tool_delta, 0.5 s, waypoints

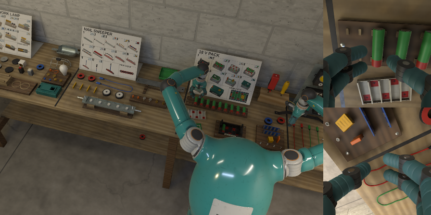R 828 1319 1045, 0 100 0, 61 0 79, 15, tips 0 -17 145, 12 16 147, -12 16 147. L 318 1419 1321, 1 100 -1, 97 -1 -23, 23, tips 0 21 146, 12 -20 147, -12 -20 147. Base. Camera 1485, 5 76 65, 100 -6 0

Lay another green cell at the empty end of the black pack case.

R500500500500500500501t500500500i500500500m500500500 L501501540500500501500t500500500i500500500m500500500 B500500500
